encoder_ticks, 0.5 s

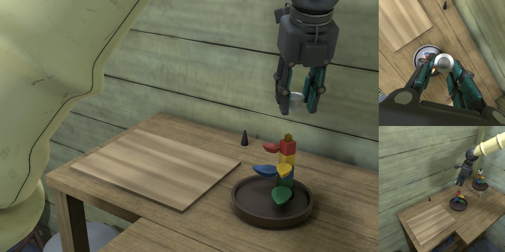R joints 151 25 12 105 -30 -40 -18, 769 -273 1013, 21 14 -97, 59 -81 1, 35. Torso joints 551. Camera 13 -518 1331, 77 47 -43, 52 -86 -2
3760,2330,2189,3237,1708,1593,1838,35,551

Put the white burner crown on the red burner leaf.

3782,2356,2186,3266,1693,1584,1798,26,551
